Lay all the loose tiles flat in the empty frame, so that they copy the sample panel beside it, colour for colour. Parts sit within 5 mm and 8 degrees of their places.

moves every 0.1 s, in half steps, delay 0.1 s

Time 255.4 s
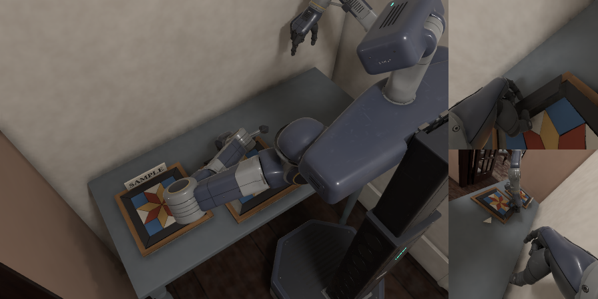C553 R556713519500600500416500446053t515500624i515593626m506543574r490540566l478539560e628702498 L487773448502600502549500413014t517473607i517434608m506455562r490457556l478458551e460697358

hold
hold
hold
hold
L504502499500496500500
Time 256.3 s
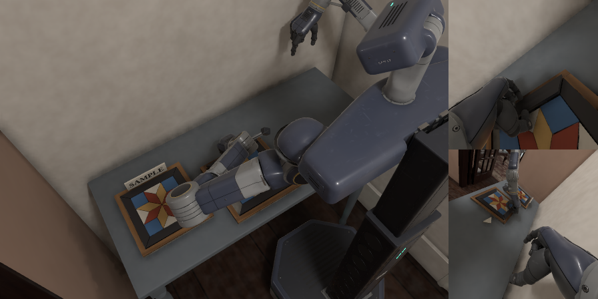C553 R556713519500600500416500446053t515500624i515593626m506543574r490540566l478539560e628702498 L488775447504600502551500414014t517473607i517434608m506455562r490457556l478458551e461701357

L504502494
L502502495
L503504497
L502504499
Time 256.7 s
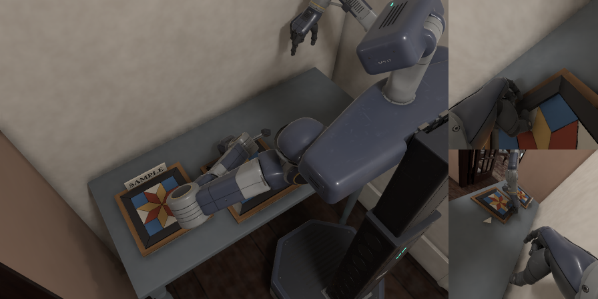C553 R556713519500600500416500446053t515500624i515593626m506543574r490540566l478539560e628702498 L488776447504600502551500414014t517473607i517434608m506455562r490457556l478458551e461702357

L502504499t500495497i501505497
Lt500498499i500502499
Lt500501500i500499500
Lt500503500i500498500
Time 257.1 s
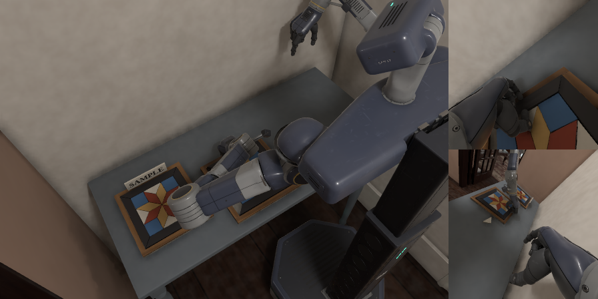C553 R556713519500600500416500446053t515500624i515593626m506543574r490540566l478539560e628702498 L488777447504600502551500414014t517473607i517434608m506455562r490457556l478458551e461703357

Li500497500
Lm500501505r500502504l500501501
Lm500502507r500501504l501502505
Lm500502508r500502507l500501504
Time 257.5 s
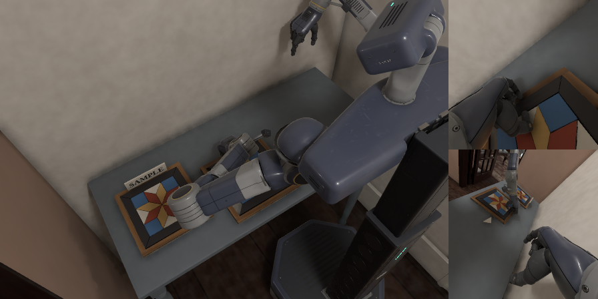C553 R556713519500600500416500446053t515500624i515593626m506543574r490540566l478539560e628702498 L488777447504600502551500414018t517476607i517431608m506456565r490458557l478459552e461703357

Lm500500506r500500504l500501503
Lm500500505l500500502
Lr500500502
L502496499m500500502r500500502l501500502
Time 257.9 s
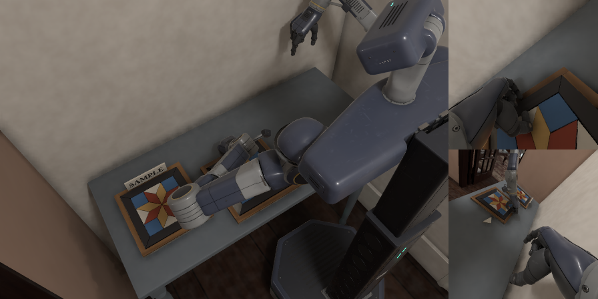C553 R556713519500600500416500446053t515500624i515593626m506543574r490540566l478539560e628702498 L488777447504600502551500414017t517476607i517431608m506457573r490459562l478460556e461703357

L506484500r500500502
L516470503500502500500r500500502l500500502
L547466512500506500500e491494540
L580472521499510503500t499504500i499496500r500501501
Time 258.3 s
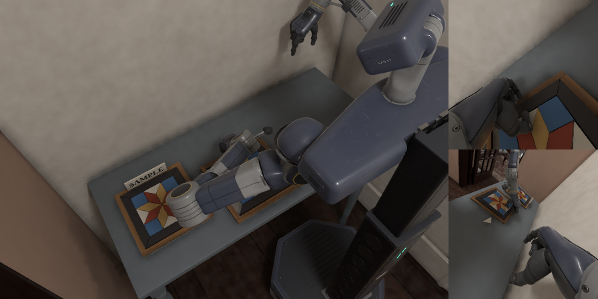C553 R556713519500600500416500446053t515500624i515593626m506543574r490540566l478539560e628702498 L491773447504600502550500414017t517476607i517431608m506457574r490459565l478460558e461702358

L604484527497512503500r500501501
L616492530499514503500t500503500l501501501e516548607
L617498529499514503500e527550614
L610502527499514503500e540550609
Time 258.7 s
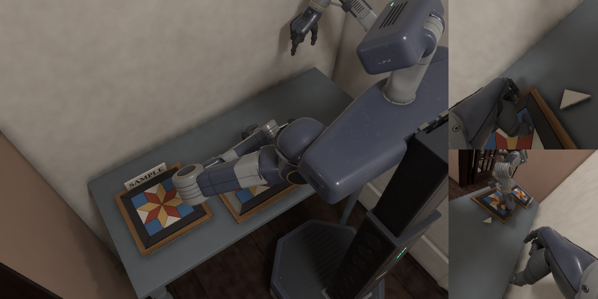C553 R556713519500600500416500446053t515500624i515593626m506543574r490540566l478539560e628702498 L514770454502600501542500409023t516480607i516427608m506457574r490460566l479461559e462708376

L595506525499510503500e542542591
L575512519501508502500e543534569
L551518511e531524542
L527518505500504500500
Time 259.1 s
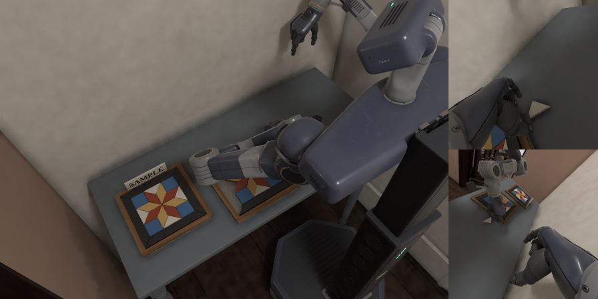C553 R556713519500600500416500446053t515500624i515593626m506543574r490540566l478539560e628702498 L533772459500600500535500406023t517480607i516427608m506457574r490460566l479461560e471718396

L509512501
hold
hold
L501498497
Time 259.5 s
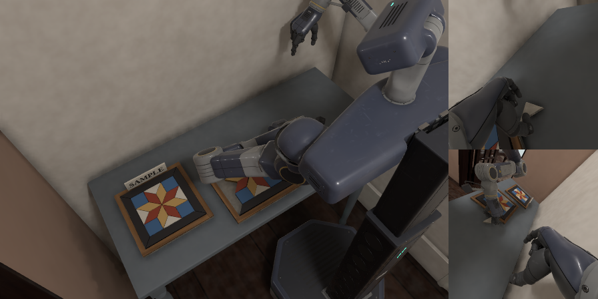C553 R556713519500600500416500446053t515500624i515593626m506543574r490540566l478539560e628702498 L535774459500600500534500406023t517480607i516427608m506457574r490460566l479461560e473720399

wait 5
L499500498
hold
hold
hold
L499510498
L499522496
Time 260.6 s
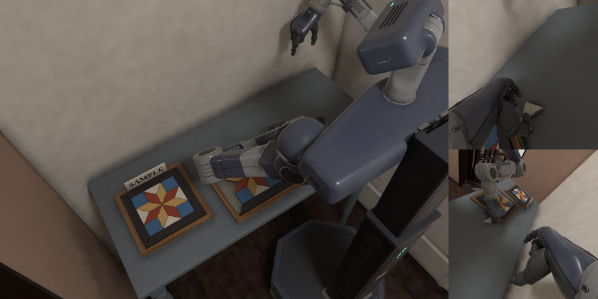C553 R556713519500600500416500446053t515500624i515593626m506543574r490540566l478539560e628702498 L535775459500600500534500406023t517480607i516427608m506457574r490460566l479461560e473720399

L499526498
L499522498
L499516498501498502500
L501510497t500499500i500501500
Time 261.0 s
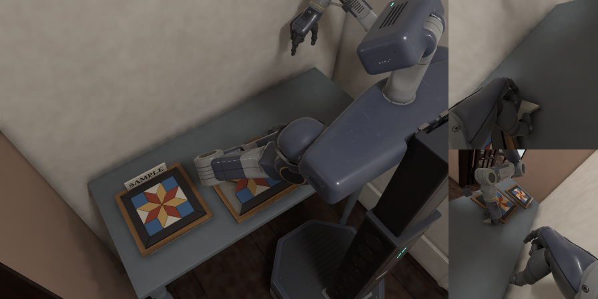C553 R556713519500600500416500446053t515500624i515593626m506543574r490540566l478539560e628702498 L534780459500600500534500406023t517480607i516427608m506457574r490460566l479461560e473721398

L501506497500500500500t500497499i501503499m500500499r500500499l500500499
Lt500499500i500501500m500499500r500500499l500499500
L499500498t500497499i500503499m500500499l500500499
Lt500498500i500503500m500500501r500500501l500500501
Lt501496500i501505500r500500501
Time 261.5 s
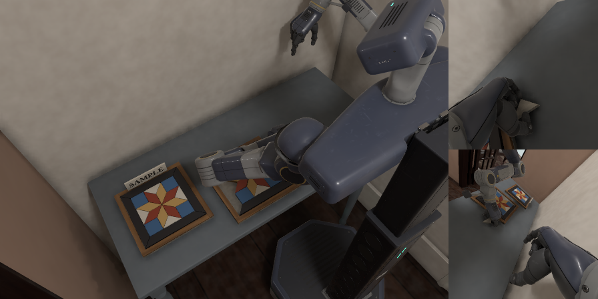C553 R556713519500600500416500446053t515500624i515593626m506543574r490540566l478539560e628702498 L534781459500600500534500406020t517478606i517429607m506456574r490460566l479461559e474722397

Li501504501
Lt500501500i500501500
Lt500497499i500503498m500500498r500500498l500500498
Lm500500497r500500497
Lt500495499i500504499l501500497
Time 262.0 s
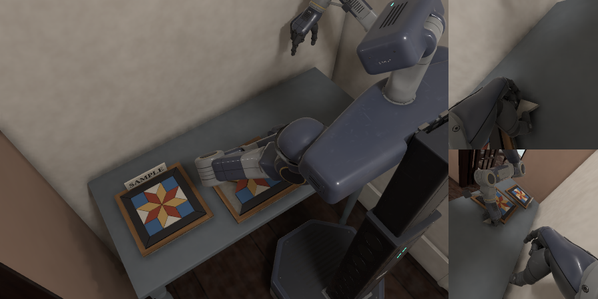C553 R556713519500600500416500446053t515500624i515593626m506543574r490540566l478539560e628702498 L534781459500600500534500406017t517477606i517432607m506457574r490460566l478461559e474722397

L501496497m500500497r500500497l501499497
L500492500i501505499m500500497r500500497
L500484500t501494498i501506498m500500497r500500497l500500498
L501480497t501493498i501507498m500500497r500499497l500500498
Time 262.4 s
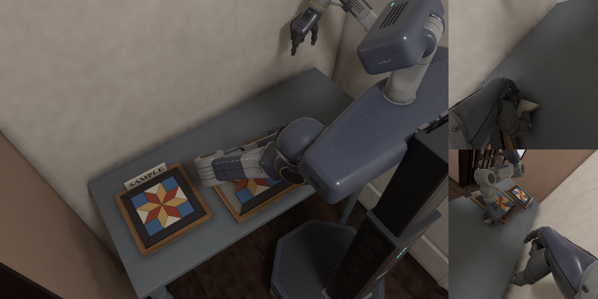C553 R556713519500600500416500446053t515500624i515593626m506543574r490540566l478539560e628702498 L534780459500600500534500406017t517476607i517432608m506456570r490460562l479460556e474722397

L501486497
Lt500492497i501508497m500500497r500499498l500499498
Lt501491496i502509496m500500497r500499498l500499498
hold
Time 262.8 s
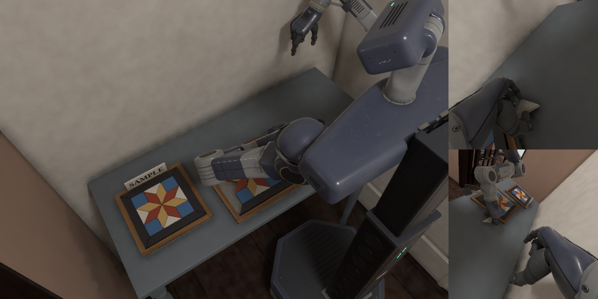C553 R556713519500600500416500446053t515500624i515593626m506543574r490540566l478539560e628702498 L534778459500600500534500406016t517476607i517432608m506456566r490459559l479460554e474721398

Lt501491497m500499498r499499498l500499498
Le509522479
Le524550455
Lm500499499r500499499e535562444
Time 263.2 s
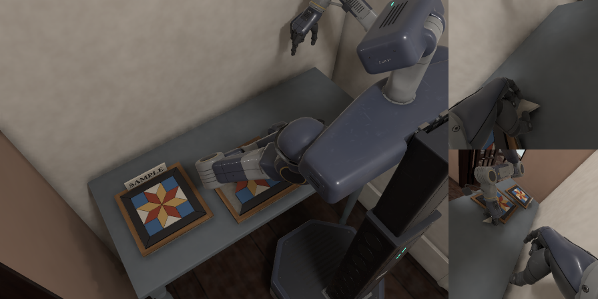C553 R556713519500600500416500446053t515500624i515593626m506543574r490540566l478539560e628702498 L534778460500600500534500406017t517476607i518432608m506455564r490458557l478459551e474723396

Le541562444
Le546558447
Le553554448
Le558550451
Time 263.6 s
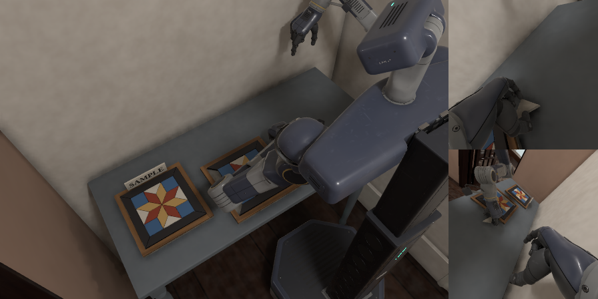C553 R556713519500600500416500446053t515500624i515593626m506543574r490540566l478539560e628702498 L534778459500600500534500406017t517476607i518432608m506455563r490457556l478459551e483737384

Le562544454
Le567540456
Le568536460
Le568530466
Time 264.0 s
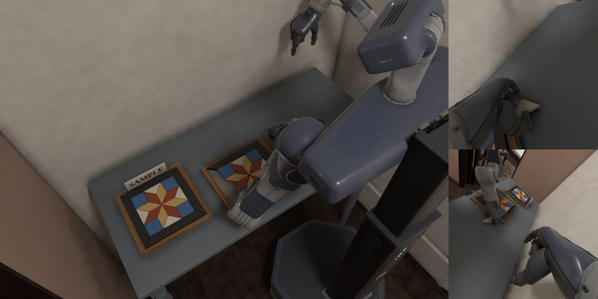C553 R556713519500600500416500446053t515500624i515593626m506543574r490540566l478539560e628702498 L534778459500600500534500406017t517476607i518432608m506455563r490457556l478459551e497746374

L501498497e566524471
L498488494503504501500e542514480
L493474492503510501500e507502491
L475466479500522500500
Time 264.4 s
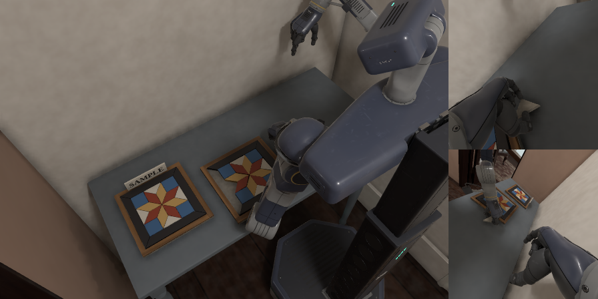C553 R556713519500600500416500446053t515500624i515593626m506543574r490540566l478539560e628702498 L534776459499600501532501405017t517476607i518432608m506455563r490457556l478459551e509752367

L456466461499534498500
L439478446499544498500
L434490437499550498500
L433498435499554498500
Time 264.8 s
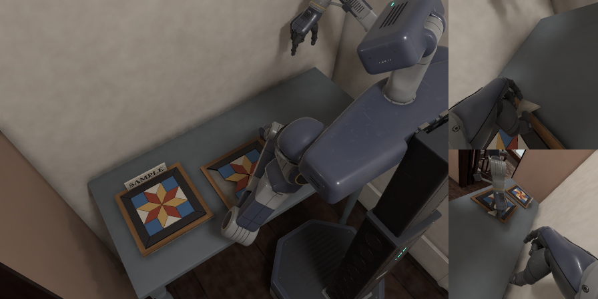C553 R556714519500600500416500446053t515500624i515593626m506543574r490540566l478539560e628702498 L524770451500600500505500400017t517476607i518432608m506455563r490457556l478459551e492743360

L436500438499556498500
L438498442499556498500e425364442
L440498448499552498500e441368462
L441498450499550498500e459386477
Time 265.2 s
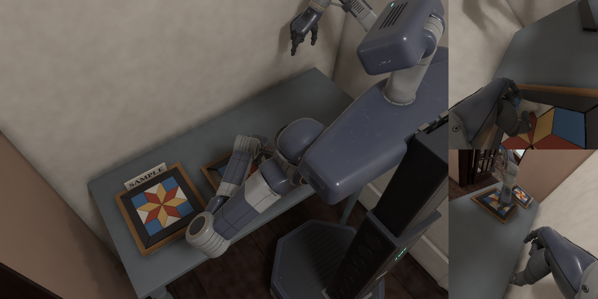C553 R556713519500600500416500446053t515500624i515593626m506543574r490540566l478539560e628702498 L510770437500600500464500407017t517475607i518432608m506455563r490457556l478459551e472716343

L438500448499550498500e482420479
L438500448499550498500e500462477
L437498445499550498500e509490479
L441502445499546498500e508498486
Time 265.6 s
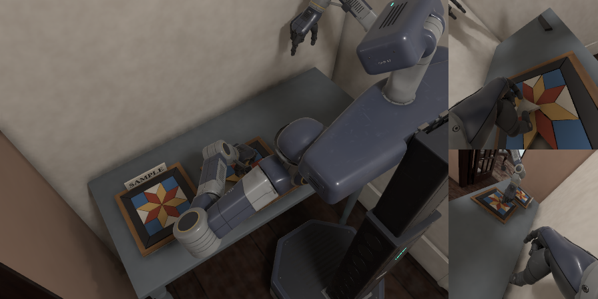C553 R556713519500600500416500446053t515500624i515593626m506543574r490540566l478539560e628702498 L496770426501600499433499426017t517475607i518432608m506455563r490457556l478459551e468698337

L448506453500538500500e503500497
L458512462500530500500e501504502
L474518476500520500500e498508507
L489518487498512501500
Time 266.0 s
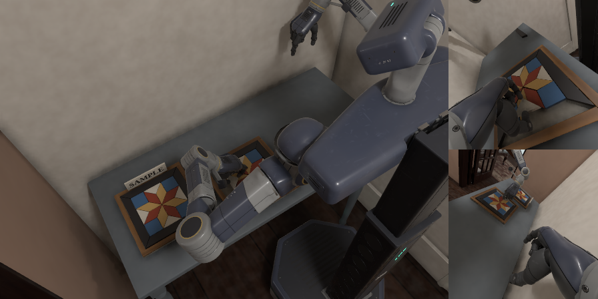C553 R556713519500600500416500446053t515500624i515593626m506543574r490540566l478539560e628702498 L486772417501600499416500446017t517475607i518432608m506455563r490457556l478459551e470698334

hold
L501502497
L501500497500500500500
hold
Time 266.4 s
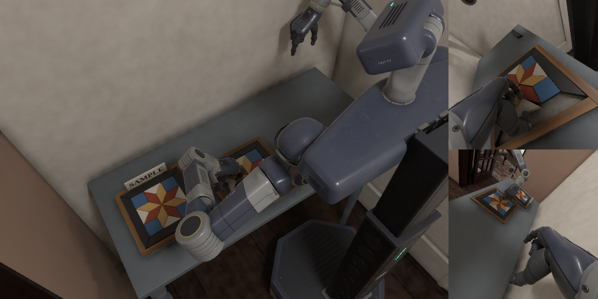C553 R556713519500600500416500446053t515500624i515593626m506543574r490540566l478539560e628702498 L485774416501600498414500449017t517475607i518432608m506455563r490457556l478459551e469699335

L502498499
hold
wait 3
L500502500495488498500
L501508502490478495500
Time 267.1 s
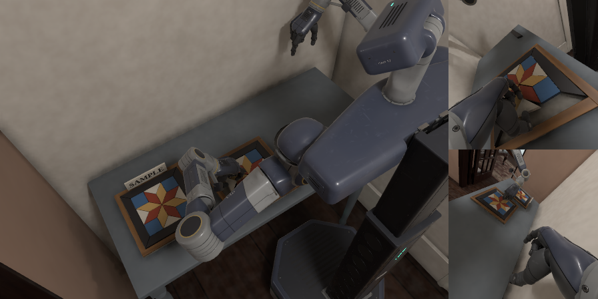C553 R556713519500600500416500446053t515500624i515593626m506543574r490540566l478539560e628702498 L485774416501600498414500448017t517475607i518432608m506455563r490457556l478459551e469699335

L503510501492484495500
L503508501497494499500
L504506500
L507504502
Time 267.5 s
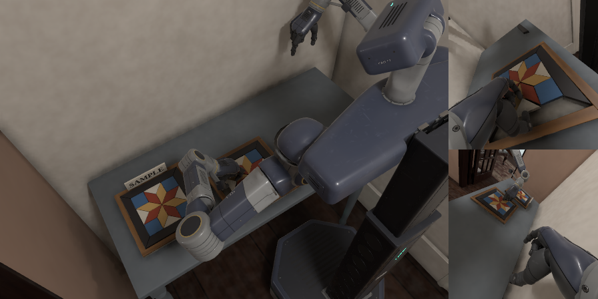C553 R556713519500600500416500446053t515500624i515593626m506543574r490540566l478539560e628702498 L485777416504600493420499440017t517475607i518432608m506455563r490457556l478459551e469700335

hold
L504500500t501493498i500506498
Lt500498499i500502499
Lt500501500i500499500
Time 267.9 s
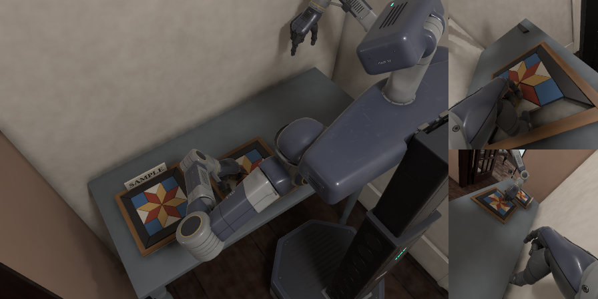C553 R556713519500600500416500446053t515500624i515593626m506543574r490540566l478539560e628702498 L485777417504600493420499440017t517475607i517432608m506455563r490457556l478459551e469700335

Lt500502500i501498500
Lt500504500i500496500
Lt500503500m500501504r500502502l500501502
Lt500501500m500502507r500501504l500501503
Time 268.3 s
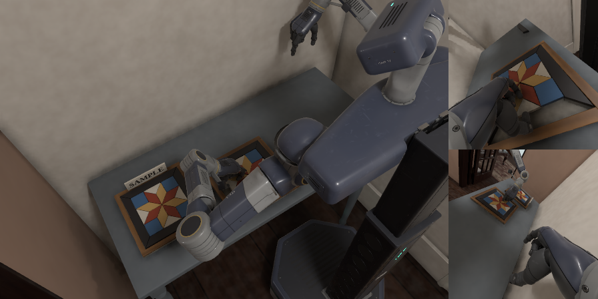C553 R556713519500600500416500446053t515500624i515593626m506543574r490540566l478539560e628702498 L485777417504600493420499440021t517478607i518430608m506455563r490457556l478459551e469700335

Lm500502507l501503504
Lm500500506r500501506l501501505
Lm500500504
Lm500500503r500501505l500500503
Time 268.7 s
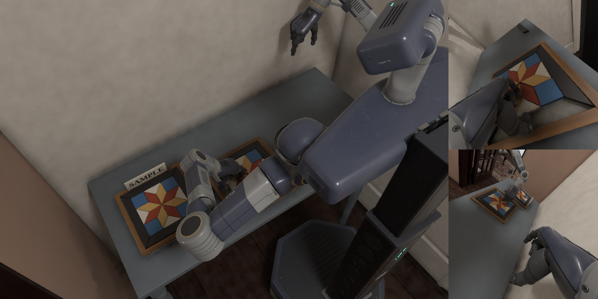C553 R556713519500600500416500446053t515500624i515593626m506543574r490540566l478539560e628702498 L485777417504600493420499440021t517478607i517428608m506456571r490459562l479461556e469700335

Lm500500502r500500502
Lr500500502l500500502
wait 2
L504498499
L504498500
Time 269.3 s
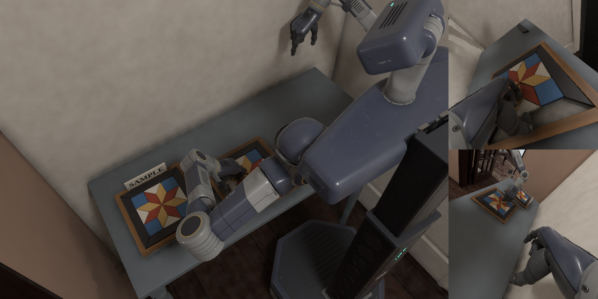C553 R556713519500600500416500446053t515500624i515593626m506543574r490540566l478539560e628702498 L486777417504600493420499440021t517478607i517428608m506456574r490460566l478461560e469700335

hold
L502500499
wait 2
L506482500i499500500
L517468506e491480505
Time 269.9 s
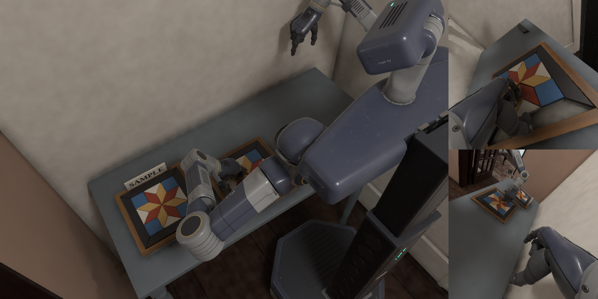C553 R556713519500600500416500446053t515500624i515593626m506543574r490540566l478539560e628702498 L486777417504600493420499440021t517478607i517428608m506456574r490460566l478461560e469701336

L546466521e485480516
L576472538t500499499i500501499e478490534
L594484552i500501500e472504557
L601494565e468512580
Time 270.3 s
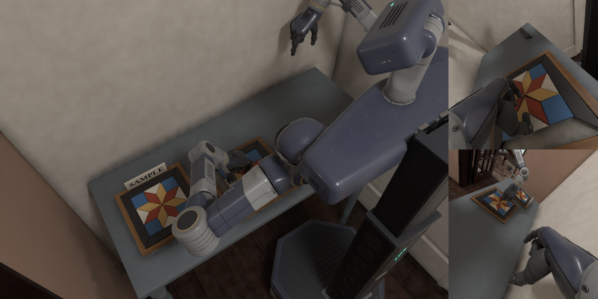C553 R556713519500600500416500446053t515500624i515593626m506543574r490540566l478539560e628702498 L495771421504600493420499440021t517478607i517428608m506456574r490460566l478461560e467697339

L603498570e469516601
L603498570e475518612
L605498565e486522616
L608498560e498524620
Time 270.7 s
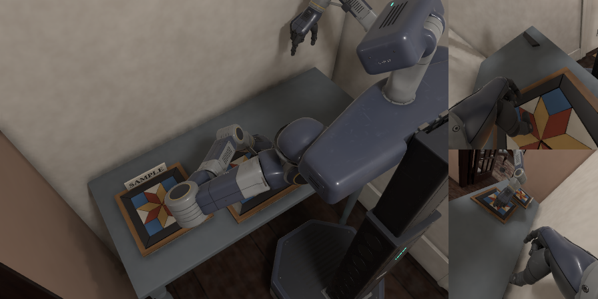C553 R556713519500600500416500446053t515500624i515593626m506543574r490540566l478539560e628702498 L517770437504600493420499440020t517477606i517429608m506456574r490460566l478461560e460700360

L612498554e510528620
L613500545502494499500e523532613
L607502530502478499500e534546586
L599500521504462499500e547574553
